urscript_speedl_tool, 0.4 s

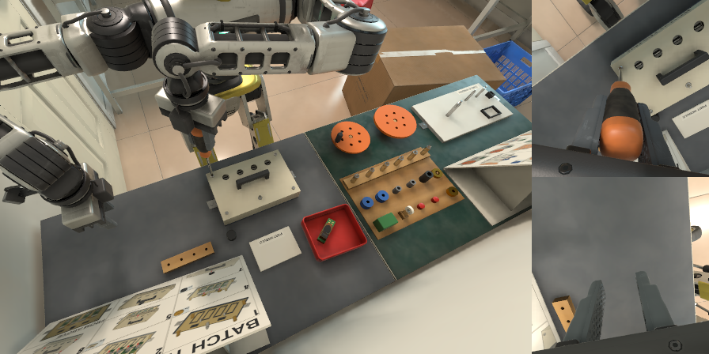R -308 538 191, 0 100 0, -40 0 91, 32. L -113 447 326, 0 100 -1, 92 0 -40, 29. Base. Camera 1451, 4 88 48, 100 -5 0

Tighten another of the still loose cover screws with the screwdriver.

speedl(in_tool([0.000, 0.000, 0.000, 0.00, 0.00, 0.00]), a=5) # right
rq_move(180) # right
speedl(in_tool([0.000, 0.002, -0.017, -0.01, 0.00, -0.46]), a=5) # left
rq_move(252) # left
set_base([0.000, 0.000, 0.000])
